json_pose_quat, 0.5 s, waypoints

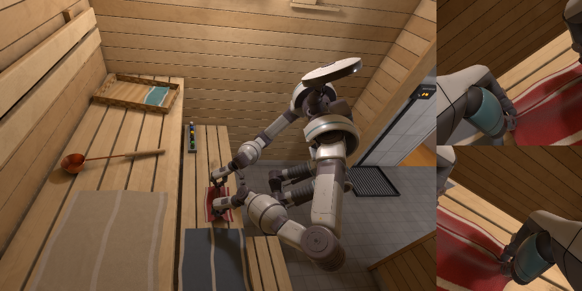R 568 162 68, 2 1 -100, 99 16 3, 0, tips 22 40 153, 31 60 154, 6 60 154. L 538 355 70, 2 0 -100, -99 -15 -2, 0, tips 21 -42 152, 28 -61 154, 6 -60 154. Base. Camera 593 1005 1230, 1 -72 -69, -99 -11 11
{"right": {"position": [0.568, 0.162, 0.068], "rotation": [0.007, 0.649, 0.761, 0.011], "gripper": 0.000, "thumb": [0.022, 0.040, 0.153], "index": [0.031, 0.060, 0.154], "middle": [0.006, 0.060, 0.154]}, "left": {"position": [0.538, 0.355, 0.070], "rotation": [0.005, -0.759, 0.651, -0.006], "gripper": 0.000, "thumb": [0.021, -0.042, 0.152], "index": [0.028, -0.061, 0.154], "middle": [0.006, -0.060, 0.154]}, "base": [0.000, 0.000, 0.000]}

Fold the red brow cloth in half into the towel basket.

{"right": {"position": [0.569, 0.162, 0.090], "rotation": [0.007, 0.649, 0.761, 0.010], "thumb": [0.023, 0.057, 0.148], "index": [0.029, 0.049, 0.149], "middle": [0.007, 0.055, 0.151]}, "left": {"position": [0.538, 0.355, 0.093], "thumb": [0.023, -0.058, 0.147], "index": [0.029, -0.049, 0.149], "middle": [0.007, -0.055, 0.152]}}
